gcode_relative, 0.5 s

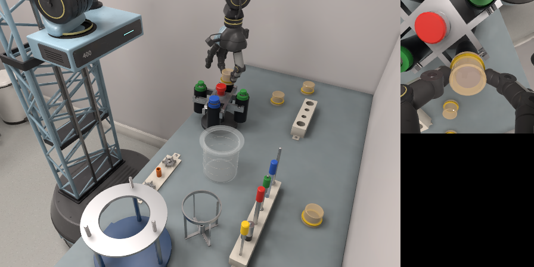R 548 240 178, -2 -2 -100, -87 50 1, 40, tips 0 -32 175, 30 94 176, 0 31 177, -30 94 176. Base. Camera 977 -676 746, -39 65 -65, 86 51 0

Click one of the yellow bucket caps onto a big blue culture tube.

G91 G1 X0.0 Y0.0 Z0.0 A0.0 B0.0 C0.0 S25.0
